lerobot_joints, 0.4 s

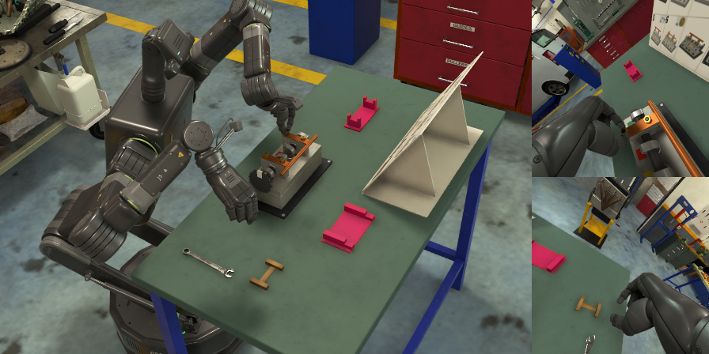R joints 156 72 -103 118 86 -105 68, 423 -368 1052, 0 0 -100, 87 -49 0, 10, tips 15 29 125, 15 65 126, 6 44 74, -10 40 66, -21 39 59. L joints 148 4 -110 94 118 -108 149, 433 38 994, -1 0 -100, -27 -96 0, 1, tips 16 -35 124, 16 -57 125, 7 -45 62, -10 -43 56, -22 -41 51. Torso joints 151. Camera 797 -1372 2119, -22 71 -67, 97 23 -7
{"right_j1.pos": 155.6, "right_j2.pos": 72.2, "right_j3.pos": -102.9, "right_j4.pos": 118.2, "right_j5.pos": 86.0, "right_j6.pos": -104.8, "right_j7.pos": 67.9, "right_grip.pos": 11, "right_thumb_x.pos": 15.2, "right_thumb_y.pos": 29.2, "right_thumb_z.pos": 124.5, "right_index_x.pos": 14.9, "right_index_y.pos": 65.1, "right_index_z.pos": 125.6, "right_middle_x.pos": 6.3, "right_middle_y.pos": 43.8, "right_middle_z.pos": 73.8, "right_ring_x.pos": -9.8, "right_ring_y.pos": 40.2, "right_ring_z.pos": 65.7, "right_little_x.pos": -21.4, "right_little_y.pos": 39.3, "right_little_z.pos": 59.3, "left_j1.pos": 148.3, "left_j2.pos": 4.1, "left_j3.pos": -110.2, "left_j4.pos": 94.3, "left_j5.pos": 118.1, "left_j6.pos": -108.1, "left_j7.pos": 149.0, "left_grip.pos": 1, "left_thumb_x.pos": 15.6, "left_thumb_y.pos": -35.2, "left_thumb_z.pos": 123.6, "left_index_x.pos": 16.3, "left_index_y.pos": -57.4, "left_index_z.pos": 124.8, "left_middle_x.pos": 6.9, "left_middle_y.pos": -45.5, "left_middle_z.pos": 62.3, "left_ring_x.pos": -10.1, "left_ring_y.pos": -43.3, "left_ring_z.pos": 55.8, "left_little_x.pos": -21.8, "left_little_y.pos": -41.3, "left_little_z.pos": 51.0, "t1.pos": 151.2}

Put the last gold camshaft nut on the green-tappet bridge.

{"right_j1.pos": 155.7, "right_j2.pos": 72.2, "right_j3.pos": -102.9, "right_j4.pos": 118.1, "right_j5.pos": 86.0, "right_j6.pos": -104.9, "right_j7.pos": 67.8, "right_grip.pos": 11, "right_thumb_x.pos": 15.4, "right_thumb_y.pos": 28.4, "right_thumb_z.pos": 124.5, "right_index_x.pos": 14.7, "right_index_y.pos": 64.9, "right_index_z.pos": 125.5, "right_middle_x.pos": 6.3, "right_middle_y.pos": 43.9, "right_middle_z.pos": 74.0, "right_ring_x.pos": -9.8, "right_ring_y.pos": 40.3, "right_ring_z.pos": 65.3, "right_little_x.pos": -20.9, "right_little_y.pos": 39.5, "right_little_z.pos": 58.5, "left_j1.pos": 147.0, "left_j2.pos": 19.9, "left_j3.pos": -101.5, "left_j4.pos": 115.0, "left_j5.pos": 95.5, "left_j6.pos": -90.5, "left_j7.pos": 109.3, "left_grip.pos": 0, "left_thumb_x.pos": 17.2, "left_thumb_y.pos": -45.7, "left_thumb_z.pos": 120.2, "left_index_x.pos": 18.0, "left_index_y.pos": -46.9, "left_index_z.pos": 121.3, "left_middle_x.pos": 6.9, "left_middle_y.pos": -45.5, "left_middle_z.pos": 62.3, "left_ring_x.pos": -10.2, "left_ring_y.pos": -43.6, "left_ring_z.pos": 55.6, "left_little_x.pos": -21.1, "left_little_y.pos": -40.6, "left_little_z.pos": 51.7, "t1.pos": 150.4}
